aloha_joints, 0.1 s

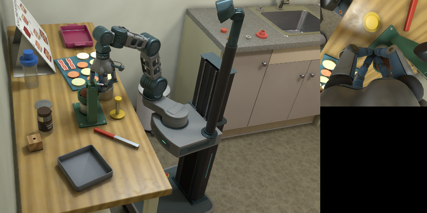R joints 67 -82 9 65 9 105 15, 457 -66 1199, 1 4 -100, 99 -16 0, 11, tips 0 -17 156, 16 0 157, 0 13 156, -15 0 157. Torso joints 582. Base. Camera 1007 1230 2173, -45 -66 -60, -86 49 11
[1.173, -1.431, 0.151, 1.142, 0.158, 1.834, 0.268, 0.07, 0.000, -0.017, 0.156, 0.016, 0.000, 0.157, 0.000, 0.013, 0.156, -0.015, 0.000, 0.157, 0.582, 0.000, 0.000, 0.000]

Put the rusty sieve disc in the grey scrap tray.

[1.154, -1.407, 0.151, 1.114, 0.141, 1.861, 0.281, 0.00, 0.000, 0.005, 0.143, -0.020, 0.000, 0.132, 0.000, -0.018, 0.133, 0.020, 0.000, 0.132, 0.582, 0.000, 0.000, 0.000]
